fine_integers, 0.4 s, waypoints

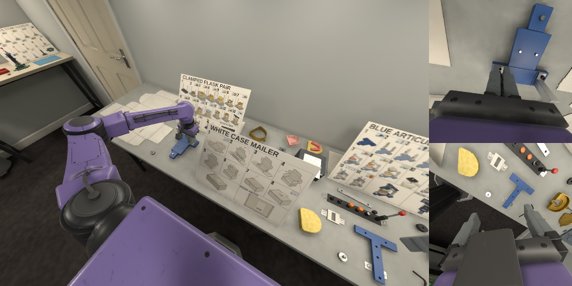R 401 -400 254, 0 0 -100, 71 -71 0, 94. L 484 392 61, 0 0 -100, 1 100 0, 9. Base. Head 29 52. Camera 116 37 673, 54 30 -79, 49 -87 0
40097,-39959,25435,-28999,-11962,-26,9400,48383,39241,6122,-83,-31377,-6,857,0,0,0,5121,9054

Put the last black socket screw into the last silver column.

40110,-39935,25423,-28999,-11962,-27,9400,48337,39323,4982,-85,-31374,-7,0,1,0,0,5113,9054
